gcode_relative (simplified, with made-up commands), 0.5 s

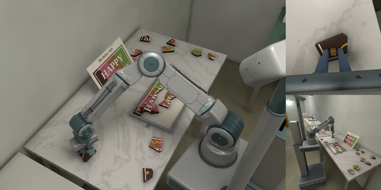R 524 334 33, 13 -4 -99, 27 96 0, 19. Base. Camera -106 705 1124, 43 -53 -73, -78 -63 0

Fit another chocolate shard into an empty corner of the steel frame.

G91 G1 X0.0 Y0.1 Z-1.7 A0.0 B0.0 C0.0 S11.3
